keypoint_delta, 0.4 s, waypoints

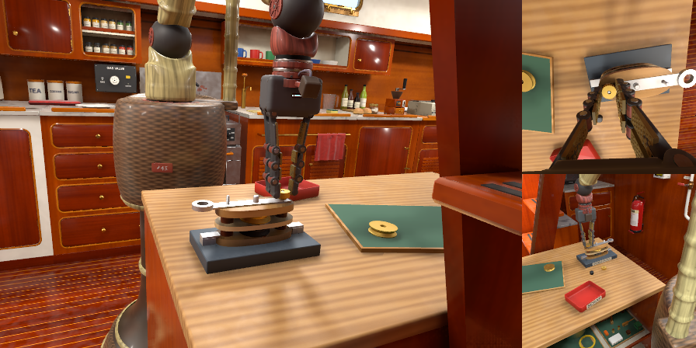R 48 168 595, 0 100 -1, -95 -1 -30, 24. Base. Camera 285, 1 25 97, 100 -6 0

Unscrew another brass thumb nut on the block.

R500500500510500503491500497 B500500500
